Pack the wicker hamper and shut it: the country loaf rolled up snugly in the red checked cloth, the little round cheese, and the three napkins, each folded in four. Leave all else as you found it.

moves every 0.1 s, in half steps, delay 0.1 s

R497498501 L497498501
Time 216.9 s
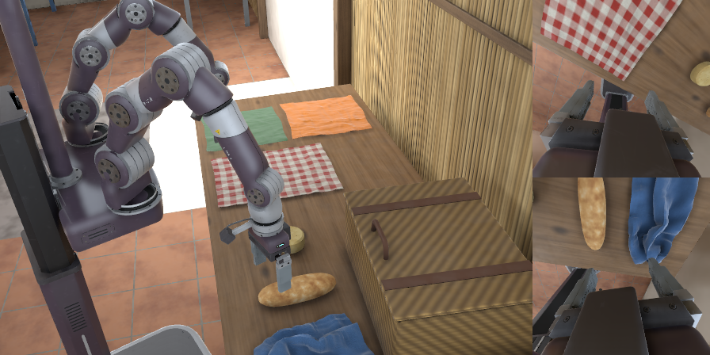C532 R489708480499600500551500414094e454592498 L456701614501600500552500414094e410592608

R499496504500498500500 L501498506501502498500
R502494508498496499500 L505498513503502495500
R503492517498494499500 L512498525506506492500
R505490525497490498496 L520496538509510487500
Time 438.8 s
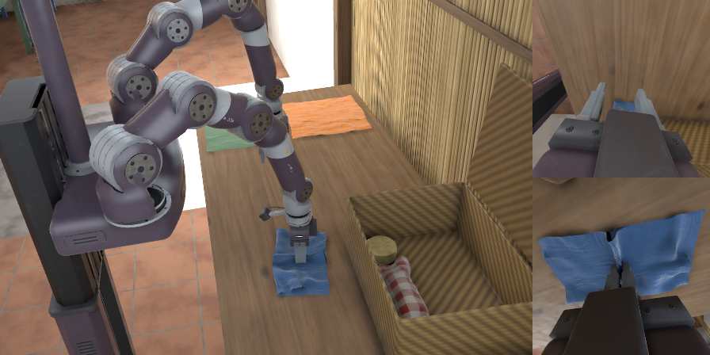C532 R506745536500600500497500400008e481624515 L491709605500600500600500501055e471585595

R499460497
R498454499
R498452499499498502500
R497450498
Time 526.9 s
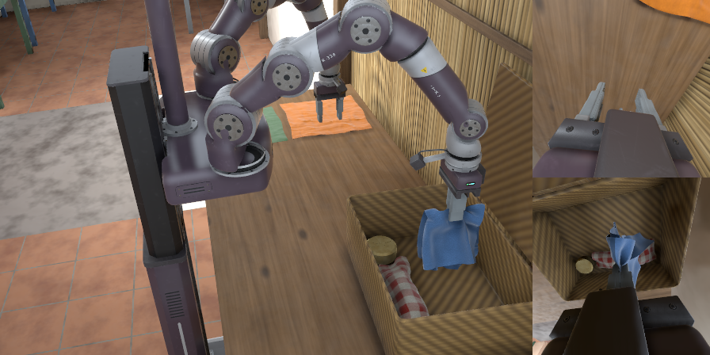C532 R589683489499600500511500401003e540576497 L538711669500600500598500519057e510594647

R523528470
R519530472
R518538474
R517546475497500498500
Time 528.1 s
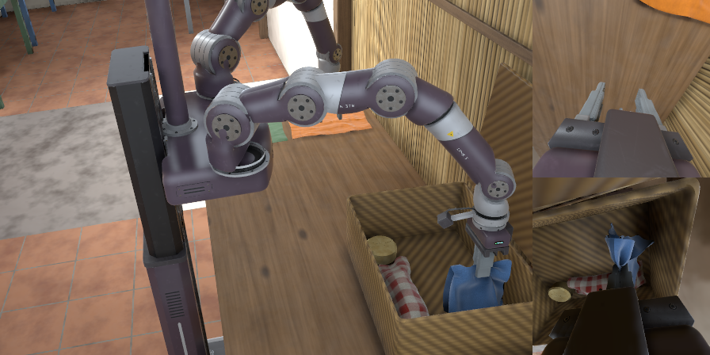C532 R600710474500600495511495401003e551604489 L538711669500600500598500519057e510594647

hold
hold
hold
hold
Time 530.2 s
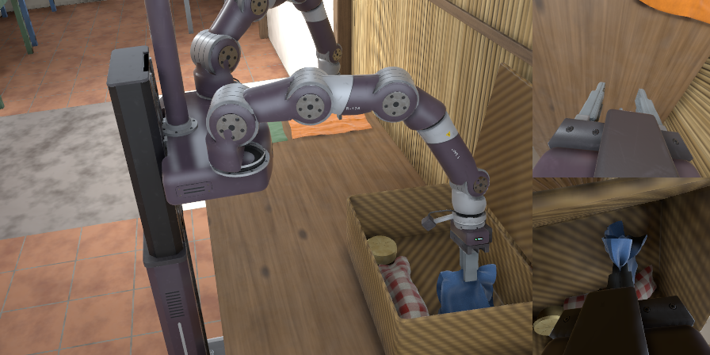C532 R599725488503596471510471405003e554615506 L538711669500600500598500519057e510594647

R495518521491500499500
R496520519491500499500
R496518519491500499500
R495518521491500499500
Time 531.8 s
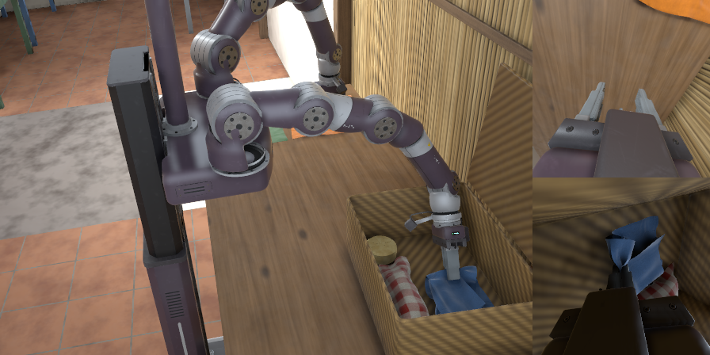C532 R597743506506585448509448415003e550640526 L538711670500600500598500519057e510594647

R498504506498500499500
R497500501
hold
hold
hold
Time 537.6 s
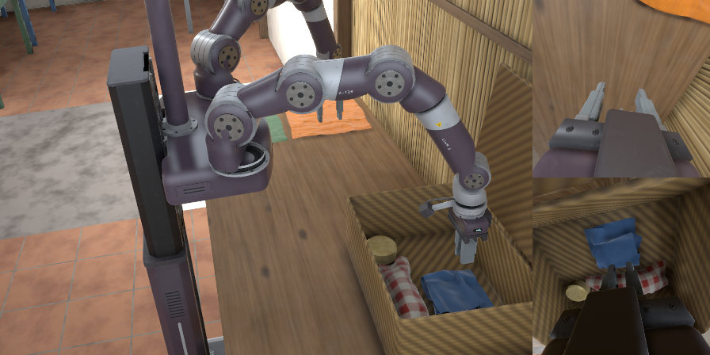C532 R598715488506600501511501401018e551603495 L538711669500600500598500519057e510594647

R519544462499500494500
R516546467499500494496
R512550472500500493500
R511556474500500493500
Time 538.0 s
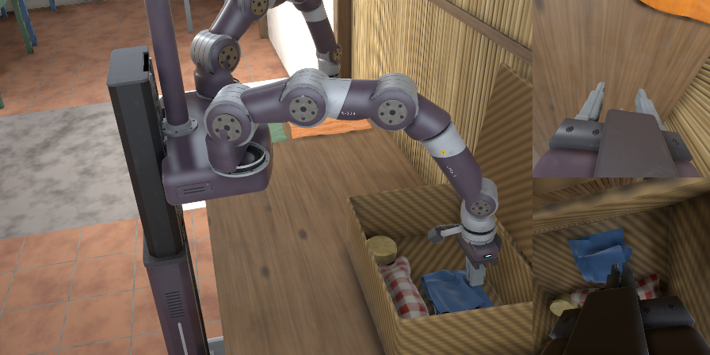C532 R602725481509600502511500401007e552615490 L538711669500600500598500519057e510594647

R512560476500500493500
R509556480499500494493
R506542485501500496500
R502528490501500496500
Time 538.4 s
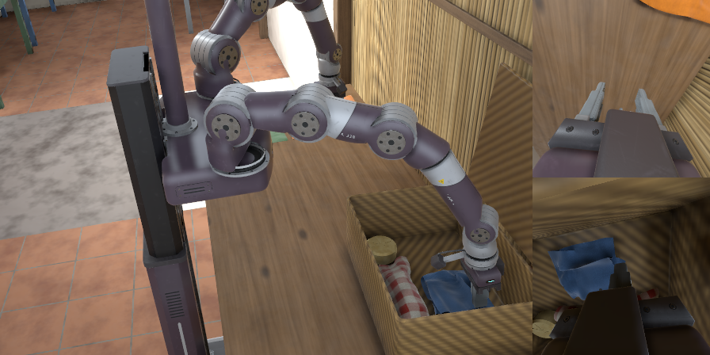C532 R604737476513599502511501401000e552628488 L538711669500600500598500519057e510594647

R501514496
hold
hold
hold
hold
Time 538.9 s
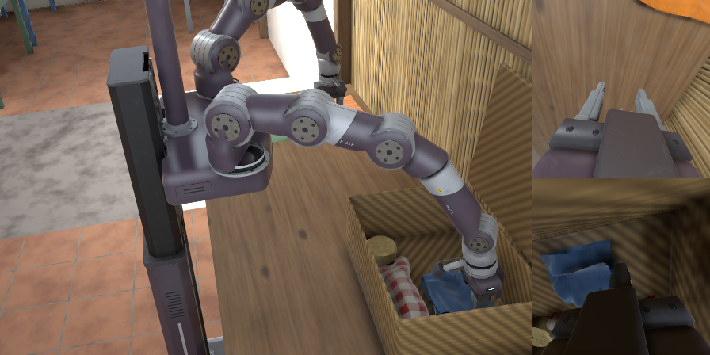C532 R604739476514599502511500401000e551630487 L538711669500600500598500519057e510594647

hold
hold
R500496500
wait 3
R497502501
R497504501
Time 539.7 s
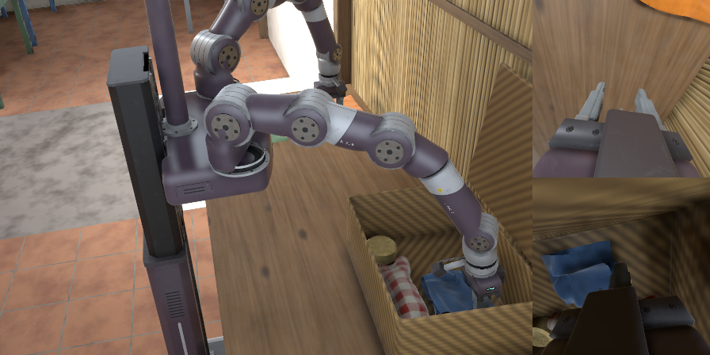C532 R605739476514599502511500401000e551630487 L538711669500600500598500519057e510594647

R496508499
R494514501
R494518501
R496516502
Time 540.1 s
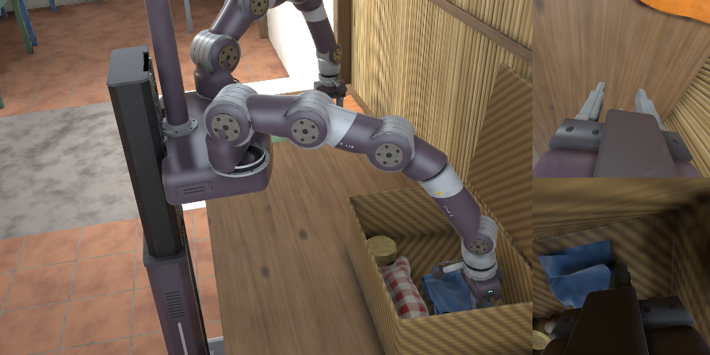C532 R604741476514599502511500401000e551632487 L538711669500600500598500519057e510594647

R496516502
R497514501
R497510501
R497506501
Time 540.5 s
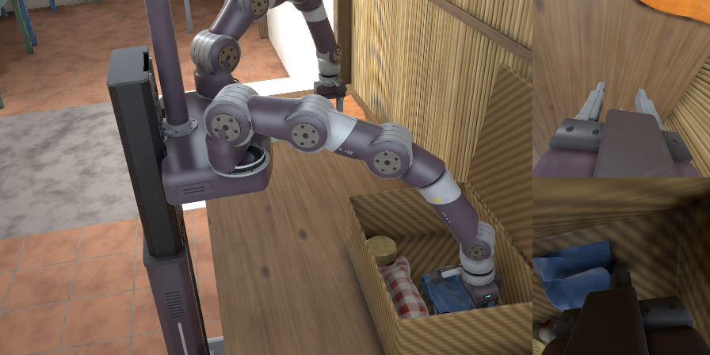C532 R604746476514599502511500401000e551637488 L538711669500600500598500519057e510594647

hold
hold
R497498501
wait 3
R498500499
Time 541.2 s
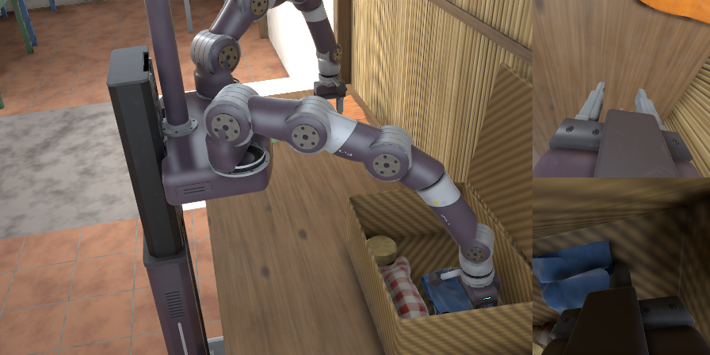C532 R604746477514599502511500401000e550637488 L538711669500600500598500519057e510594647

R498502499
R497502501
R496504499
hold
hold
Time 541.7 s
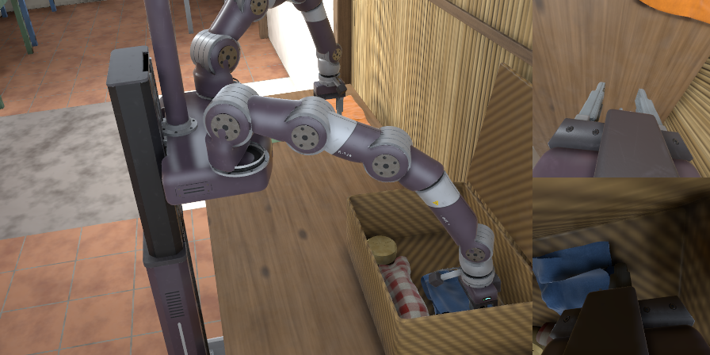C532 R604746476514599502511500401000e550638488 L537711669500600500598500519057e510594647

R500504500
R502502501499500497500
R509502501500500493500
R513502502500500493500
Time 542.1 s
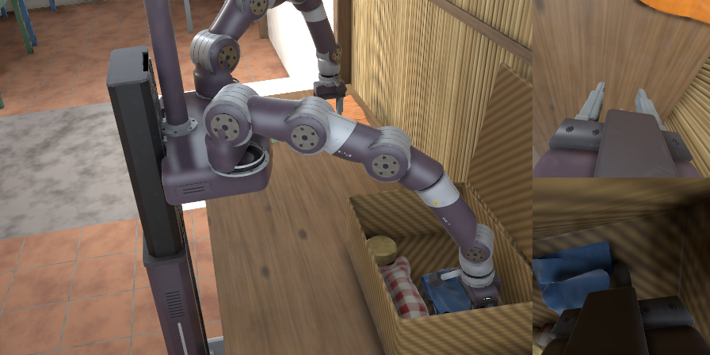C532 R605746477516599502511500401000e550638488 L537711669500600500598500519057e510594647

R513500502501500491500
R516500501502500490500
R518500503502500490500
R516500501500500490500
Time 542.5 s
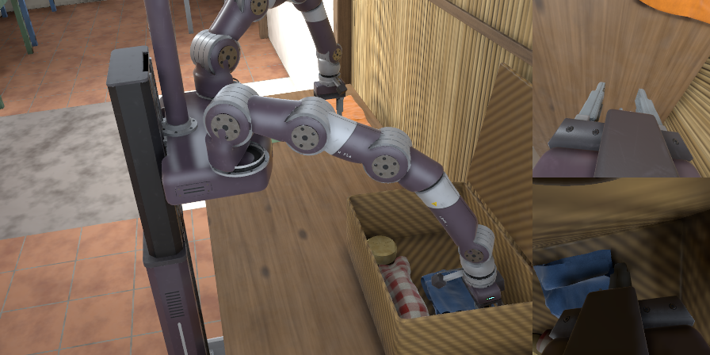C532 R608746477521598503511500401000e550638488 L537711669500600500598500519057e510594647

R515500503500500490500
R517500504501500491500
R517500504502500490500
R518500503501500488500
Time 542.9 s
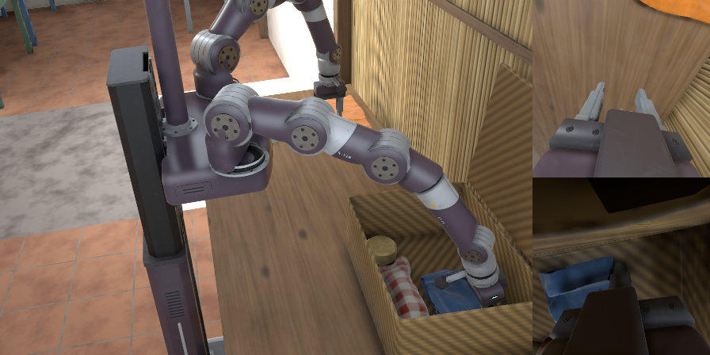C532 R612746478528596503511500401000e550639488 L537711669500600500598500519057e510594647

R517500504500500490500
R515500503501500491500
R510500502502500494500
R506500502501500496500
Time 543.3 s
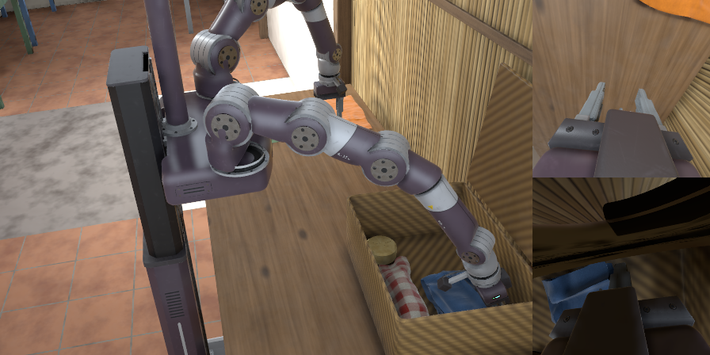C532 R616746478534594504511500401000e550641488 L537711669500600500598500519057e510594647

hold
hold
hold
R494486501500500500510
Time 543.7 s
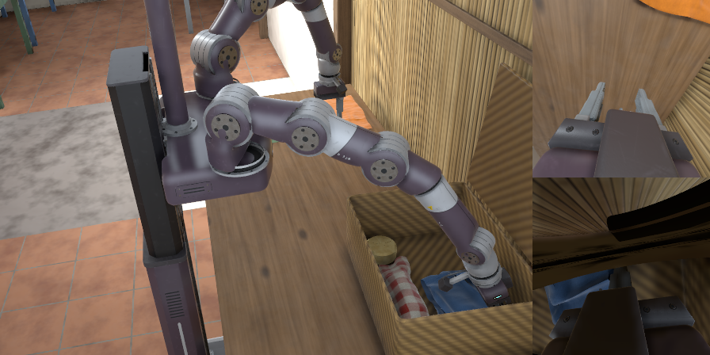C532 R616746479535594504511500401000e550641489 L537711669500600500598500519057e510594647

R491470499501500503507
R488454499500500507500
R484446499499500509506
R477444501499500509500
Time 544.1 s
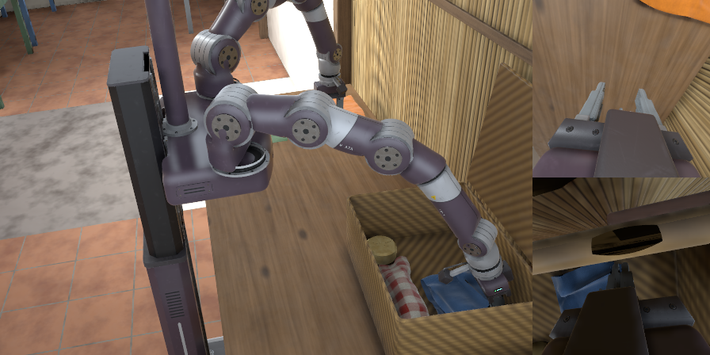C532 R615738478532595503511500401009e551630488 L538711669500600500598500519057e510594647

R474446506500500510507
R469446513499498512500
R463444518498500513509
R456442525500500514500
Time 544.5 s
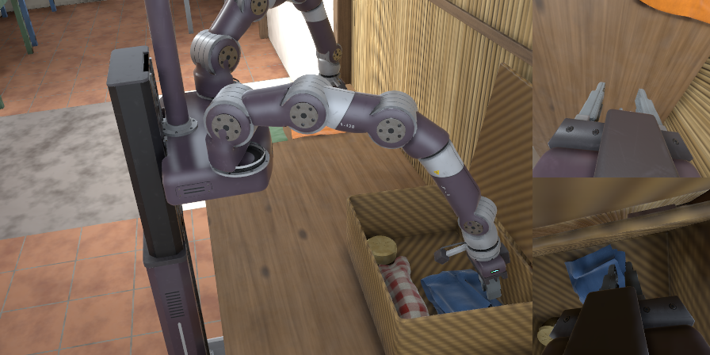C532 R609728480526597503511500401026e552620489 L538711669500600500598500519057e510594647

R452440530500500514510
R449442535499500516500
R448442537499500516509
R451444536499500516500
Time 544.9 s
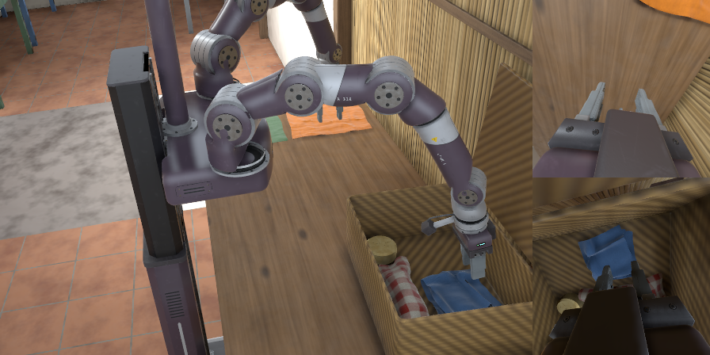C532 R598714488515599501511500401044e549600494 L537711669500600500598500519057e510594647

R451448536500500514508
R452452535500500514500
R454456534498498513505
R463462528499500512500
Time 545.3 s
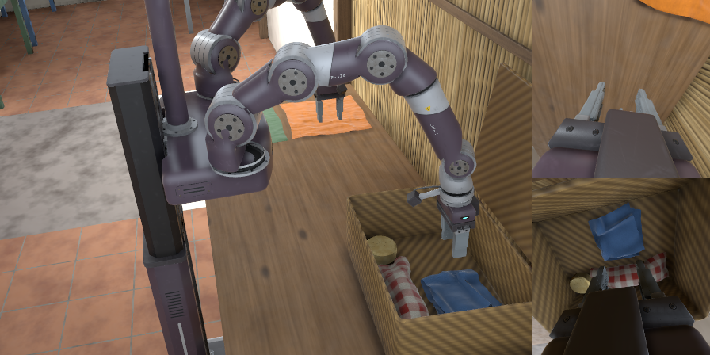C532 R589704495505600500511500401057e546589500 L537711669500600500598500519057e510594647

R469468524500500510503
R479478517
R486486510499500504500
R491494503
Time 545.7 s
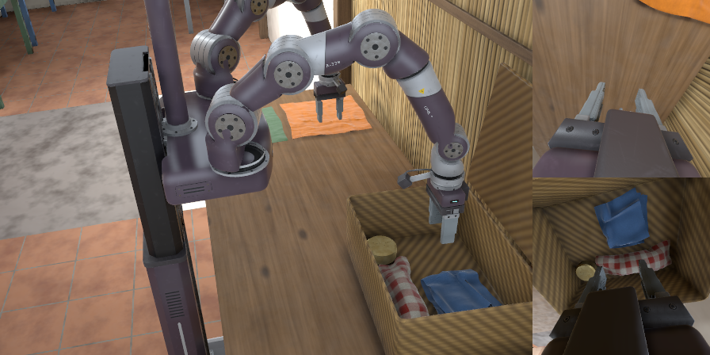C532 R584699499500600500511500401060e544584503 L537711669500600500598500519057e510594647

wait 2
R498498499
R497498501
R495498507500502500500 L499498497
R494498515500506500500
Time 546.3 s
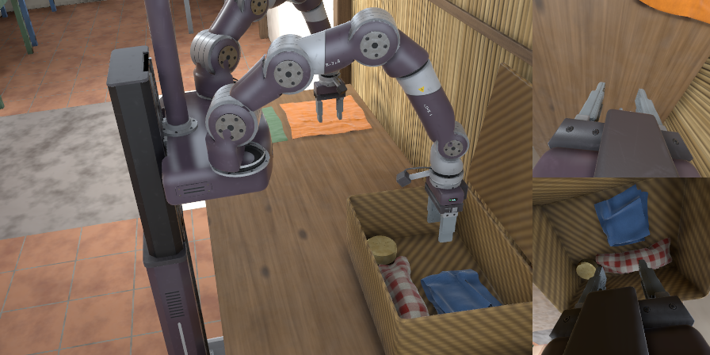C532 R584699500500600500511500401060e543583503 L538711669500600500598500519057e510594647

R491498528501512498500 L500498493
R487498540501516498503 L500498490
R482498554500522500500 L501498488
R480498564502526501500 L500496486500500500503
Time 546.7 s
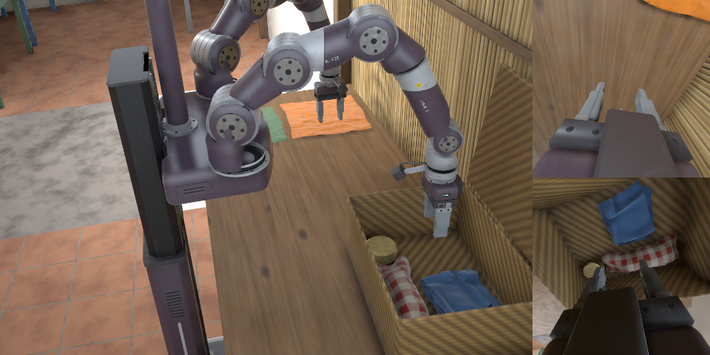C532 R582698505501600500503500400063e543582506 L538711668500600500598500519057e511593646

R479498573502528501500 L503496482
R476500576500530500500 L503498482500500500505
R476500581500534500500 L504496483
R474498584502536501504 L505496482
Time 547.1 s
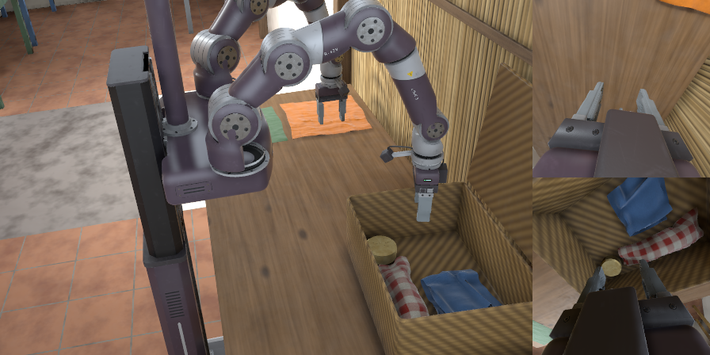C532 R577699523500600499479499402063e541581519 L539711665500600500598500519062e512593643

R472498586502536501500 L504496481500502500500
R474498584503536499506 L504496481500502500503
R476498581503536499500 L504496481
R476498573502534501500 L504496481
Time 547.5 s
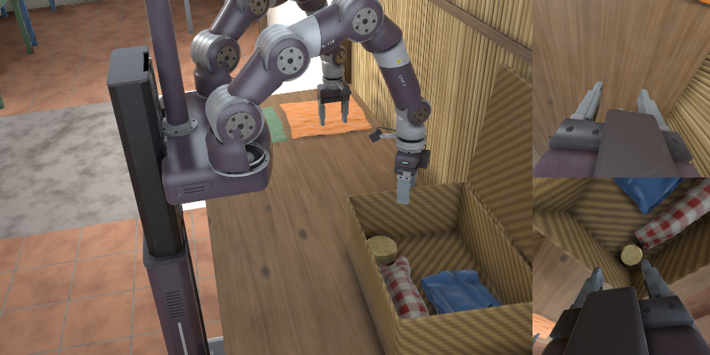C532 R572698541500600500453500412069e537581531 L540710661500600500598500518065e513592641

R478500567502530501500 L504496483
R478500563500530500500 L504496483500500500504
R481502560501532498500 L504496483
R481506560503532499503 L504496483
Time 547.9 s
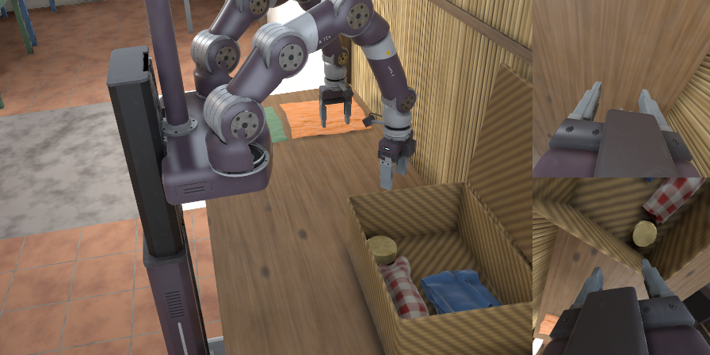C532 R568699554500600499436499423069e535581538 L541710658500600500598500518069e514591639

R478512560502534501500 L504496483
R478514560502538501500 L505494482500500500503
R479516558503538499500 L505494482
R479520558503538499500 L504496483
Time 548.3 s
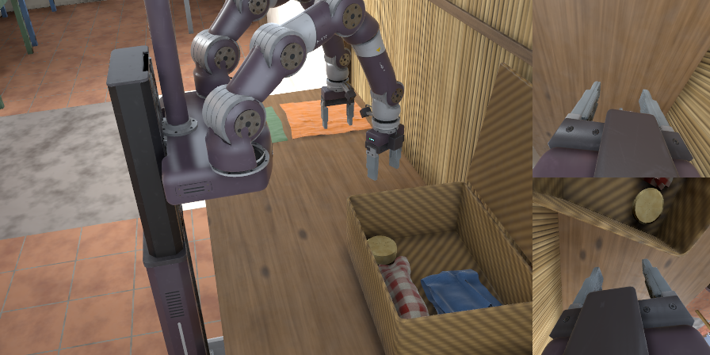C532 R563701567500600499418499443072e532585547 L543709655500600500598500518072e515591637

R480520554500536500500 L504496483
R481518548500534500503 L504494483500500500503
R483516542503530499500 L505496486
R488514535503526499500 L502496490
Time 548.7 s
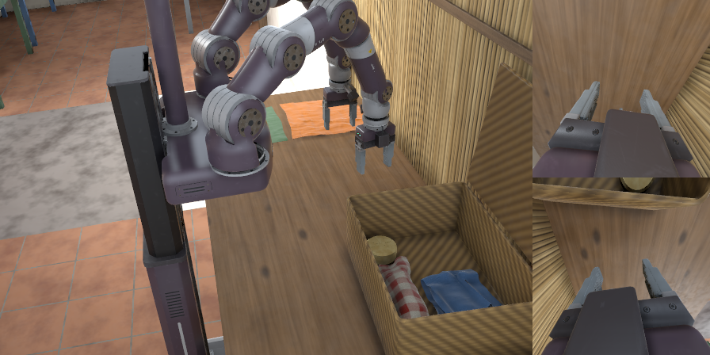C532 R559706581500600499405500470075e529591556 L544709651500600500598500518075e516590635

R491510523500518500500 L501496491
R494506513500510500500 L500496493
R494502505
R497498501503502499500
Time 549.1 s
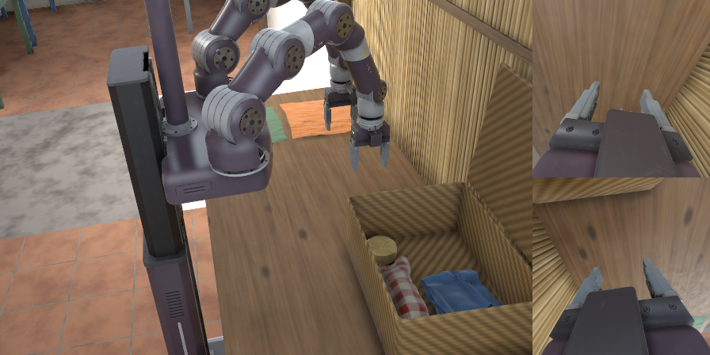C532 R557708586500600499402500481075e528593558 L545709650500600500598500518075e516590634

R499498497
hold
hold
hold
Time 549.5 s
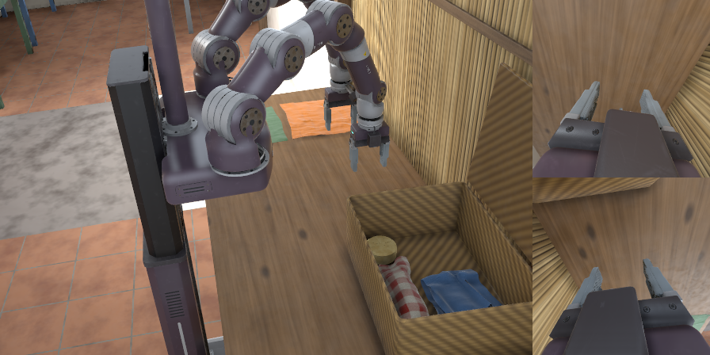C532 R557709586500600500402500482075e528593558 L545708650500600500598500518075e516590634

hold
R498498496
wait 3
B499502500
B497506500
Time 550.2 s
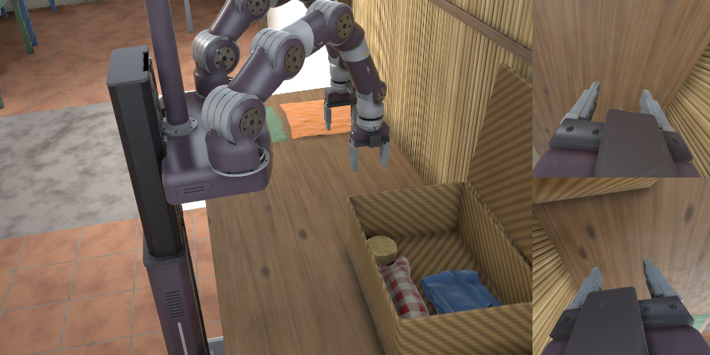C532 R557709586500600500402500482075e528593558 L545708650500600500598500518075e516590634

L498498499 B494512500
B490519500
B486526500
B483532499
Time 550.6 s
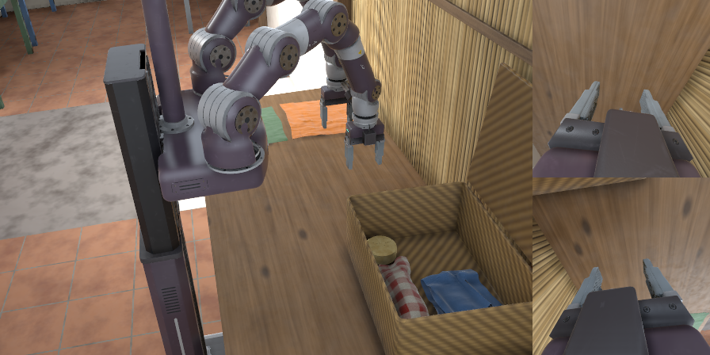C532 R553709591500600501402500482075e524593562 L541708655499600500598501518075e513590638

B481538499
B478543500
B475548500
B473552499
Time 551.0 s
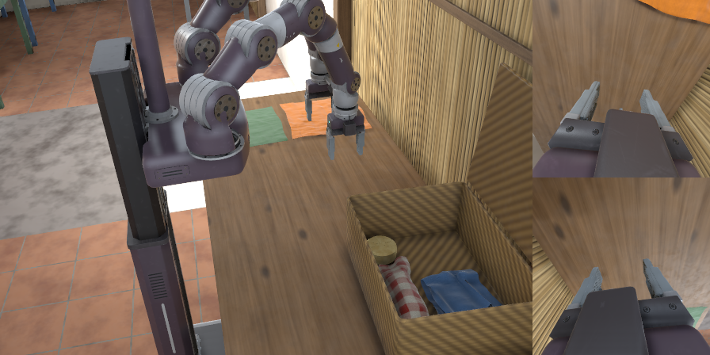C532 R541709606500600500402500482075e513593576 L529708670499600500598501518075e502590652

B471555499
B469559499
B468561500
B468563500
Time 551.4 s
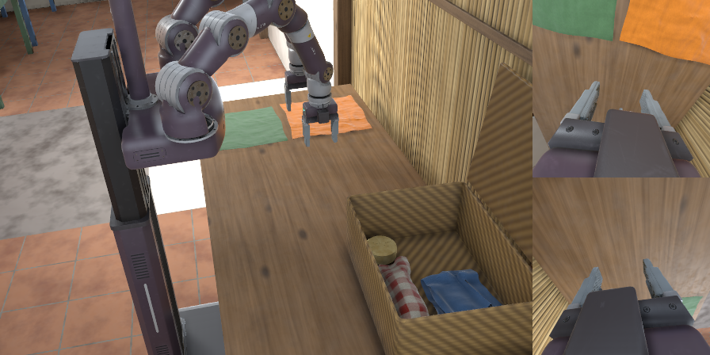C532 R524708627500600500402500482075e497593597 L512708692500600500598500518075e485590673

B467564499
B467564499
B467564499
B468562499
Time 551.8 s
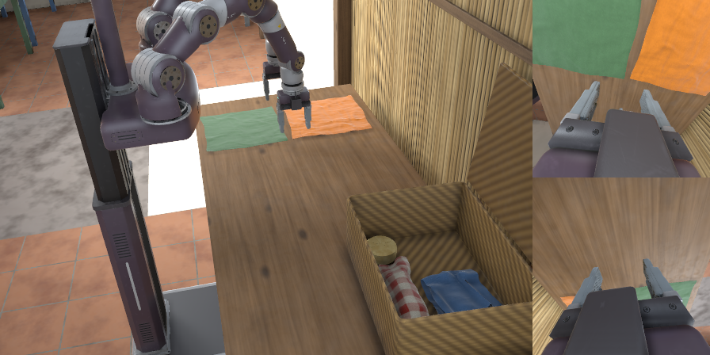C532 R502708655500600500402500482075e473593628 L491708720500600500598500518075e462590704

B468561499
B470558500
B472555500
B473551499
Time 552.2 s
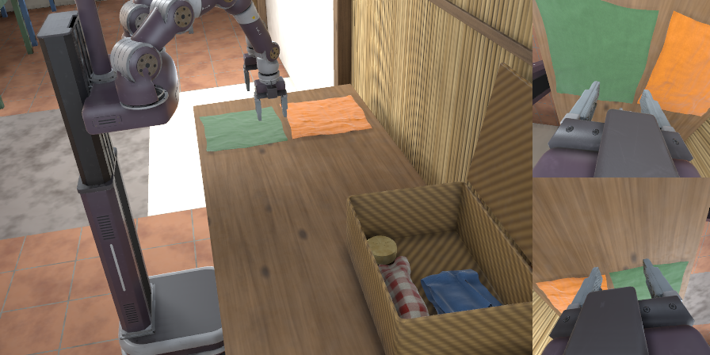C532 R487708675500600500402500482075e459593645 L475708739500600500598500518075e448590721

B475547499
R498498496500500500500 B478542500
B481537500
B484531500
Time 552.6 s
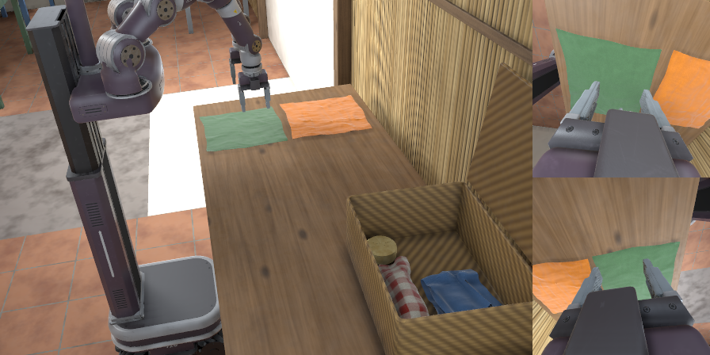C532 R472708694500600500402500483075e443593666 L460708758500600500598500517075e432590742

B487525500
B491518500
B494511499
hold
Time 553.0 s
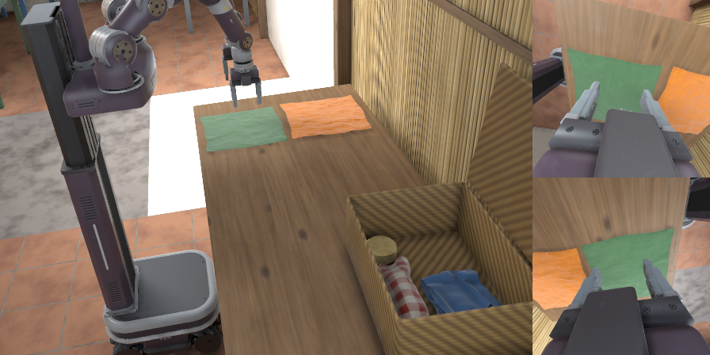C532 R466708701500600500402500483075e438593673 L455709766500600500598500517075e427590749

hold
hold
hold
hold
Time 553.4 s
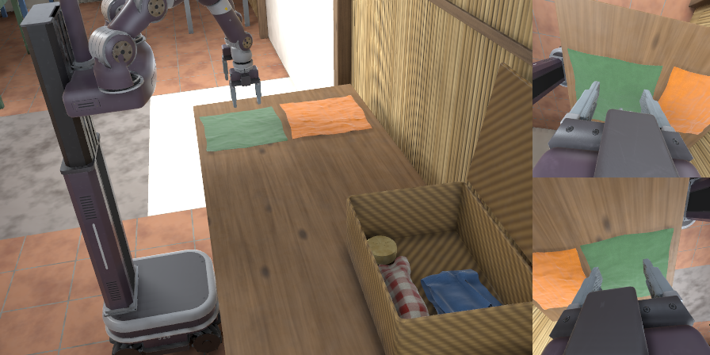C532 R466709701500600500402500483075e437593674 L455708765499600500599501517075e426590750

R497498501
hold
hold
hold
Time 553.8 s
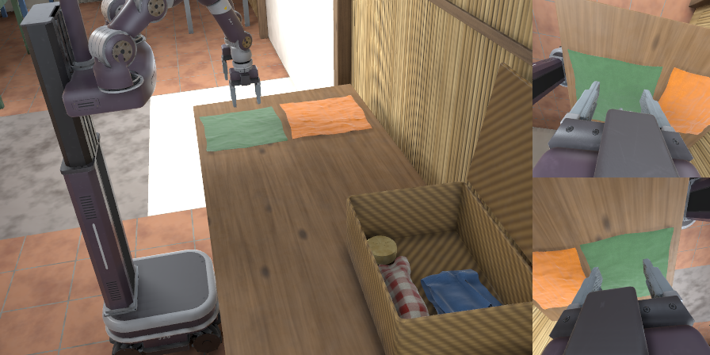C532 R466709701500600500402500483075e437593674 L455708766500600500598500517075e426590750

R497506498 L498504496
R497514498 L495514497
R494528498 L494528498
R494540498500500500497 L493538495500500500497
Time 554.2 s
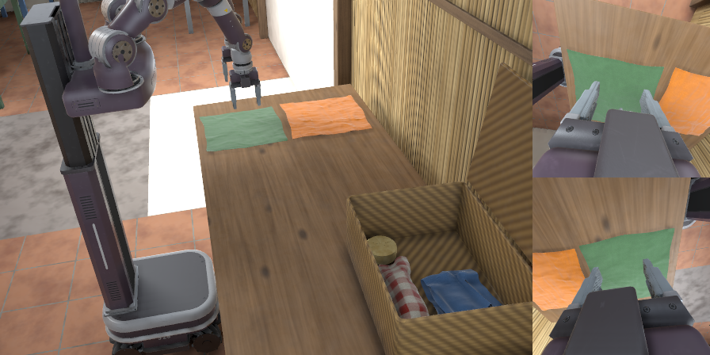C532 R466712701500600500402500483075e437596675 L454712765499600500598501517075e427592750

R493552495 L493548493
R493558495 L493554493
R491564496 L490560493501500498500
R491564496 L490562493
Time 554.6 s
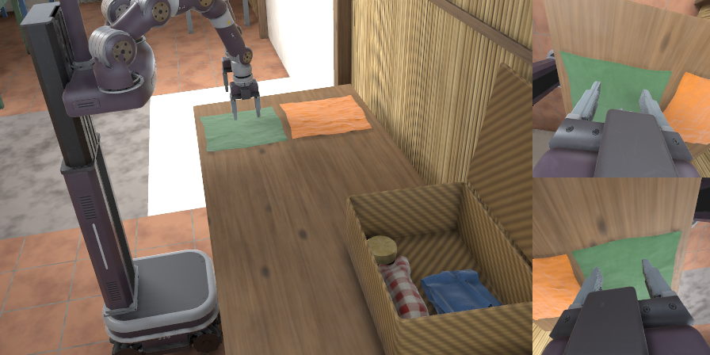C532 R465725701499600500402499483072e439606677 L453724764499600500598501517072e429602752

R491564496 L490562493
R492562497501500498497 L492558494
R495556497 L492552494
R495546497 L493546495
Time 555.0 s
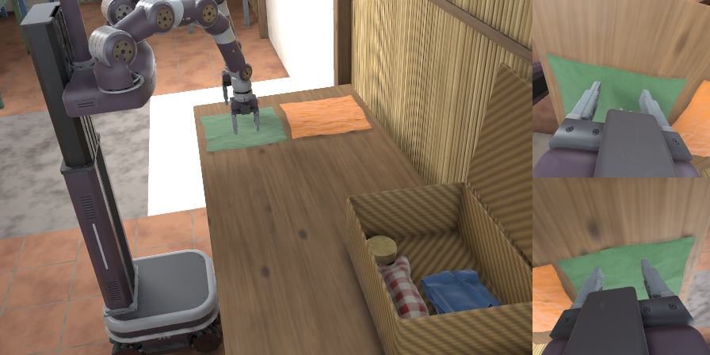C532 R463737700500600500402500483069e439616678 L452736764499600500598501517072e431612752

R497536498 L496534495
R497528498 L498526496
R497522498 L498522499
R498520499 L498520499
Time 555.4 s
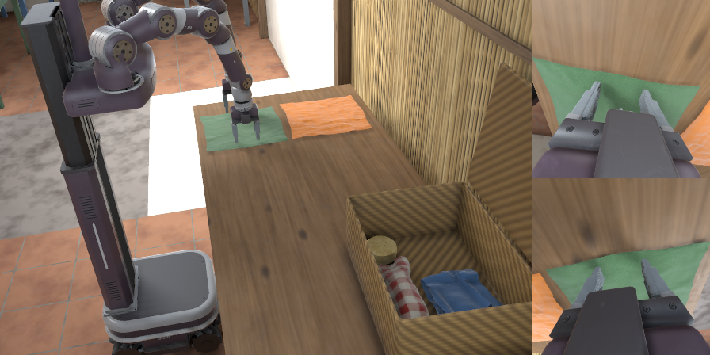C532 R463746700500600500402500483069e439626678 L451745763500600500598501517072e432621753

R498516499 L498516499
R499514497 L498514499
R499510497 L498508499
R498506499 L499504497
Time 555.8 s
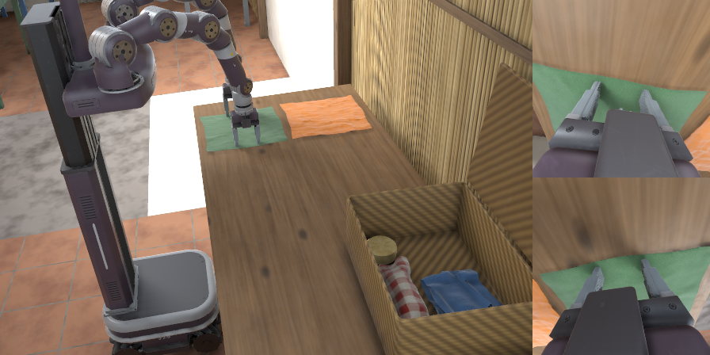C532 R463749700500600500402500483069e439629678 L451748763500600500598500517072e432624753

L499504497
hold
L497502498500500500497
R498504499500500500494 L497502498499500502492
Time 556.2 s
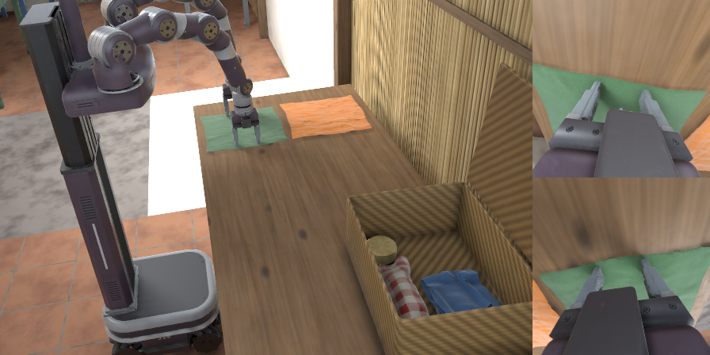C532 R463749700500600500402500483069e439629678 L451748763501600501598499517068e432624753

hold
hold
hold
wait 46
R498504496502500501492 L499502497500500500493
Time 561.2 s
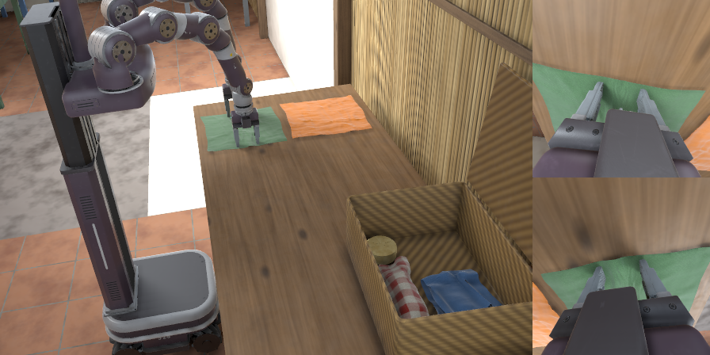C532 R463749700500600500402500483063e439629678 L451748763500600500598500517063e432624753

hold
hold
R497504498 L497502498499500502497
L497502498499500502490
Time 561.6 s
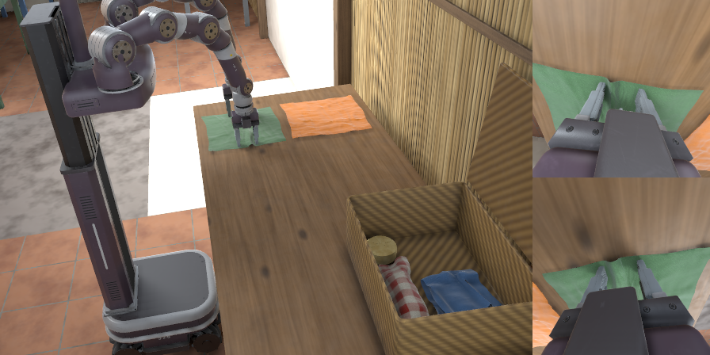C532 R463749700500600500402500483055e439629678 L451748763501600500598499517053e432624753

hold
L497502498500500500509
hold
hold
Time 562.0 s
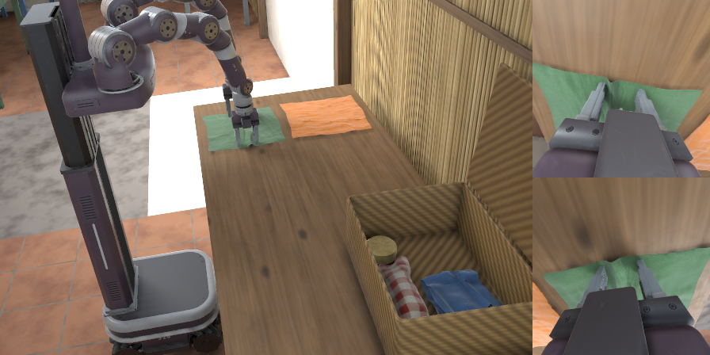C532 R463749700500600500402500483055e439629678 L451748764501600500598499517055e432624753

R497504498500500500500
R497504498500500500493 L497502498499500502494
hold
hold
